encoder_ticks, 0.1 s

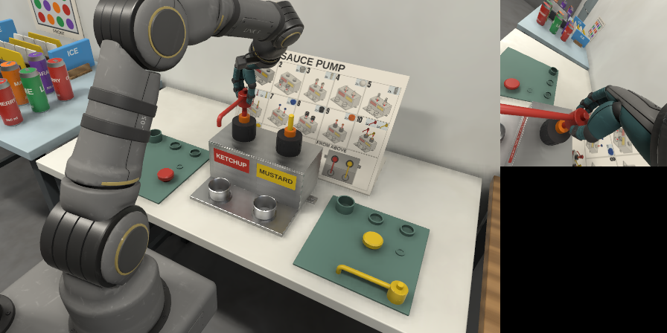R joints -8 25 -16 83 47 63 -81, 548 67 225, -1 2 -100, 54 84 1, 24, tips 12 20 104, 20 57 105, 5 57 105. Torso joints 534. Base. Camera -136 -322 616, 70 38 -60, 49 -87 2
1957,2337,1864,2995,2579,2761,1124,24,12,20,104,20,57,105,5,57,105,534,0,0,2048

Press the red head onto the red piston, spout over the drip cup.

1958,2344,1867,3005,2582,2751,1115,10,14,39,99,19,47,102,5,48,102,534,0,0,2048
